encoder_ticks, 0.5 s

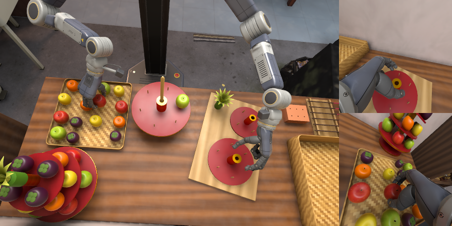R joints 48 50 -95 103 13 -90 83, 489 -187 73, 0 0 -100, 87 -49 0, 45, tips 15 16 124, 24 76 125, 6 76 125, -10 40 62, -21 39 55. L joints 52 60 -64 47 78 -39 20, 695 397 122, 33 -55 -77, -86 -51 0, 70, tips 15 -4 125, 24 -89 126, 7 -89 125, -10 -41 66, -22 -39 60. Torso joints 616. Base. Camera 820 94 809, -37 3 -93, -6 100 6
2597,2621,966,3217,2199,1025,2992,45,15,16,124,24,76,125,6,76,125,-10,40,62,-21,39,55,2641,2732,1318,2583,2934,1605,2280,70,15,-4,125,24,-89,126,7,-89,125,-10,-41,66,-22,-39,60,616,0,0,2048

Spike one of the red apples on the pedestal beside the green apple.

2359,2747,1161,3158,2320,876,3001,30,17,43,118,22,61,122,6,61,121,-10,40,57,-20,39,53,2641,2732,1317,2584,2934,1606,2279,69,15,-4,125,23,-89,126,7,-89,125,-10,-40,66,-21,-39,60,616,0,0,2048
